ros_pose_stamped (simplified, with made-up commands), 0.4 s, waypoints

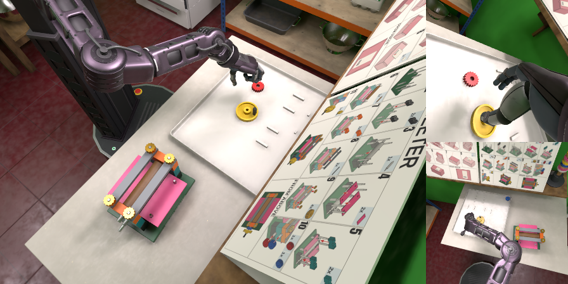R 569 -153 100, 5 -7 -100, 91 42 2, 51, tips 13 7 104, 19 71 105, 5 71 105, -9 34 55, -18 33 50. Base. Camera 633 -745 802, -14 46 -88, 97 22 -4
pose: {position: {x: 0.5685, y: -0.1535, z: 0.1000}, orientation: {x: 0.540, y: 0.840, z: -0.017, w: 0.041}}
gripper: {position: 0.0514}
thumb: {thumb_x: 0.0126, thumb_y: 0.0073, thumb_z: 0.1044}
index: {index_x: 0.0194, index_y: 0.0712, index_z: 0.1053}
middle: {middle_x: 0.0051, middle_y: 0.0715, middle_z: 0.1054}
ring: {ring_x: -0.0086, ring_y: 0.0343, ring_z: 0.0553}
little: {little_x: -0.0181, little_y: 0.0325, little_z: 0.0504}
base: {forward: 0.0000, left: 0.0000, turn_left: 0.000}

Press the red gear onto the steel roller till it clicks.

pose: {position: {x: 0.6069, y: -0.0975, z: 0.0718}, orientation: {x: 0.468, y: 0.882, z: -0.013, w: 0.051}}
thumb: {thumb_x: 0.0121, thumb_y: 0.0068, thumb_z: 0.1046}
index: {index_x: 0.0190, index_y: 0.0717, index_z: 0.1054}
middle: {middle_x: 0.0050, middle_y: 0.0714, middle_z: 0.1054}
ring: {ring_x: -0.0087, ring_y: 0.0342, ring_z: 0.0547}
little: {little_x: -0.0179, little_y: 0.0325, little_z: 0.0504}
base: {forward: 0.0002, left: 0.0002, turn_left: 0.001}
